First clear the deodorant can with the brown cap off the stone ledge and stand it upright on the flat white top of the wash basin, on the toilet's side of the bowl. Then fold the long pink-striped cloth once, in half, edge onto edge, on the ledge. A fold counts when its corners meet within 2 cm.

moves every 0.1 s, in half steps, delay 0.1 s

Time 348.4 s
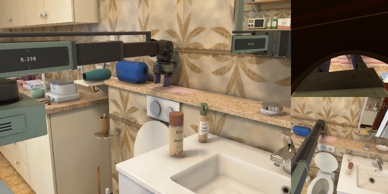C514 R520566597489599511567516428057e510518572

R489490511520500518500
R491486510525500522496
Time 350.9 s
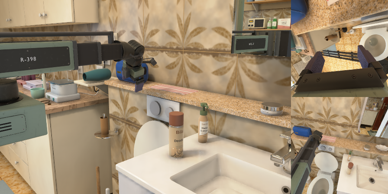C514 R482560563493585552560545434093e468518517

R468500458500504492500
R482500476499502496500
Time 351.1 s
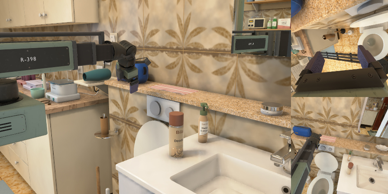C514 R478560557497585552561543433093e462518512

hold
hold
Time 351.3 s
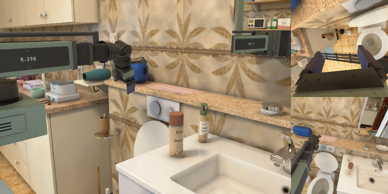C514 R477560555499585552561542433093e461518511

hold
hold
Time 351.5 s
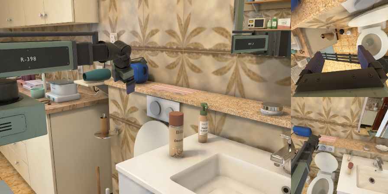C514 R477560555499586552561542433093e461518511

hold
hold
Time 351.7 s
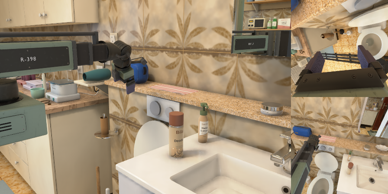C514 R477560555499586552561542433093e461518511

hold
hold
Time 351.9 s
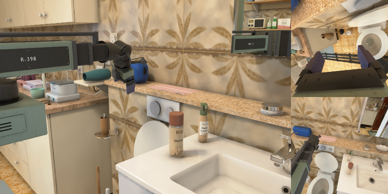C514 R477560555499586552561542433093e461518511

hold
hold
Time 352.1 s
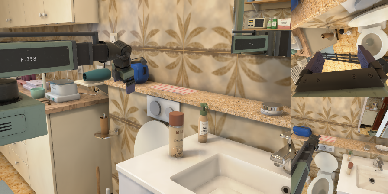C514 R477560555499586552561542433093e461518511

hold
hold
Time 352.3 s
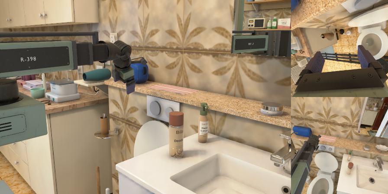C514 R477560555499586552561542433093e461518511

done
